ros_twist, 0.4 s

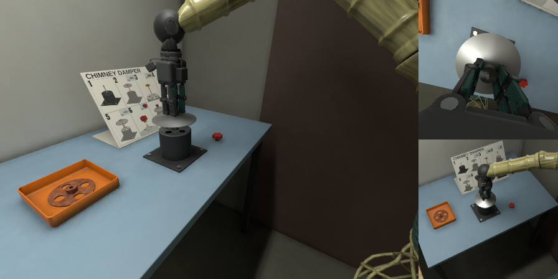R 791 -296 178, 0 0 -100, -36 -93 0, 32. Camera 570 289 375, 15 -88 -45, -98 -18 3

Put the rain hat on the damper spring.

twist: {linear: {x: -0.001, y: 0.001, z: -0.002}, angular: {x: 0.00, y: 0.00, z: 0.00}}
gripper: {position: 0.056}
